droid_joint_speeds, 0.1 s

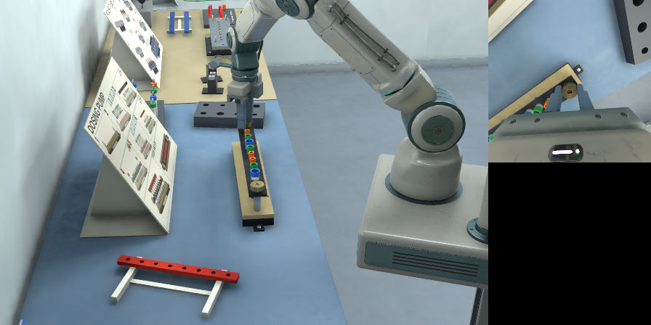R joints -14 43 -50 105 41 52 134, 524 -195 98, 0 0 -100, -16 -99 0, 29. Torso joints 500. Base. Camera 64 1327 844, 26 -84 -48, -96 -29 -1

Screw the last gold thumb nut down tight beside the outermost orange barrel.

[-0.13, 0.12, -0.20, 0.00, 0.17, 0.10, 0.79, 0.82, 0.002, 0.000, 0.000, 0.00]
